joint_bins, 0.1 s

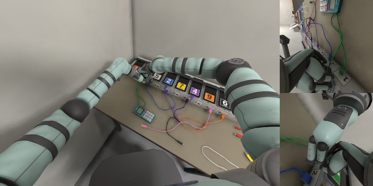R joints 82 46 -87 77 83 -34 13, 632 -111 823, 16 -8 -98, 63 77 4, 2, tips 15 29 90, 15 50 91, 5 37 53. L joints 68 6 -34 51 87 -74 -90, 612 -96 832, 61 -26 -75, 59 78 21, 9, tips 15 -23 91, 15 -55 91, 5 -36 63. Torso joints 217. Base. Head -9 46. Camera 154 -12 1329, 57 -10 -82, -15 -99 2

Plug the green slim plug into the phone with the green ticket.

128 128 128 128 128 128 128 0 128 129 127 128 127 127 128 128 128 130 126 129 122 128 130 124 19 128 126 128 129 130 128 128 128 128 128 128 128 128 128 128
